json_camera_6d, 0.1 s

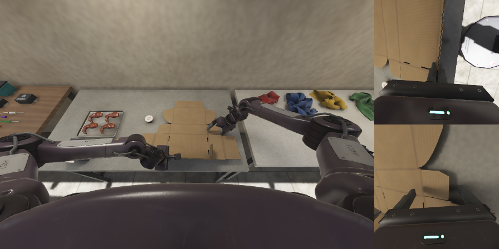R 188 40 816, -42 47 77, 90 26 34, 110. L -97 178 671, 18 25 95, -4 97 -25, 3. Base. Head 0 57. Camera 1555, 0 -54 -84
{"right": {"position": [0.188, 0.040, 0.816], "rotation": [0.042, -0.843, 0.537, 0.905, 0.261, 0.337], "gripper": 0.110}, "left": {"position": [-0.097, 0.178, 0.671], "rotation": [0.982, -0.010, -0.188, -0.037, 0.969, -0.246], "gripper": 0.003}, "base": [0.000, 0.000, 0.000], "head": [-0.002, 1.000]}

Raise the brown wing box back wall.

{"right": {"position": [0.177, 0.040, 0.816], "rotation": [0.042, -0.843, 0.537, 0.905, 0.260, 0.337], "gripper": 0.110}, "left": {"position": [-0.097, 0.178, 0.671], "rotation": [0.982, -0.011, -0.191, -0.037, 0.969, -0.246], "gripper": 0.000}, "base": [0.000, 0.000, 0.000], "head": [-0.004, 1.000]}
